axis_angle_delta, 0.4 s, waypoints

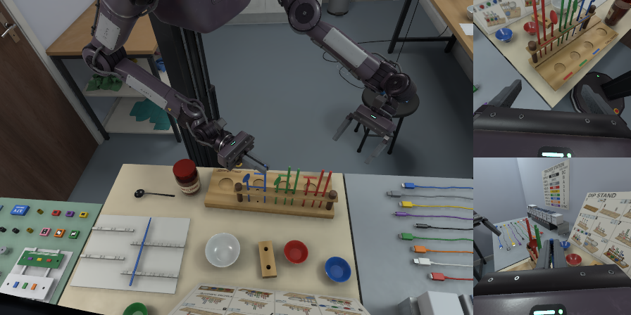R 373 -241 210, 99 -8 -9, -8 -100 1, 5. L 541 -8 158, -24 -66 -71, -94 34 0, 110. Base. Camera 623 -640 831, -41 49 -77, 82 57 -9

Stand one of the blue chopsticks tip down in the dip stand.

right position: 0.0 0.0 0.0; gripper: 2.0
left position: 0.0 0.0 0.0
